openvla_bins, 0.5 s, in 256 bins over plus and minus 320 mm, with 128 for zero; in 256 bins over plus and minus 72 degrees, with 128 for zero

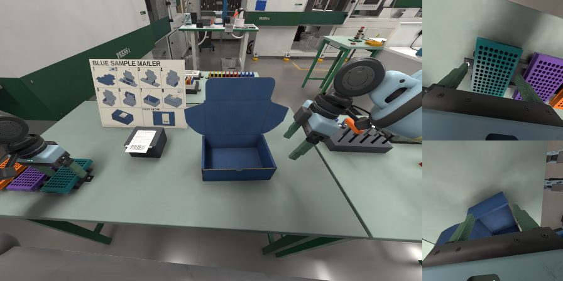R 244 12 429, -25 68 69, -22 65 -73, 84. L -496 111 480, 1 69 72, -100 -3 4, 103. Base. Head 5 46. Camera 460, 0 -69 -72

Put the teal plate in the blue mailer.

128 128 128 128 128 128 195 128 129 129 128 129 129 231 128 128 128 128 128
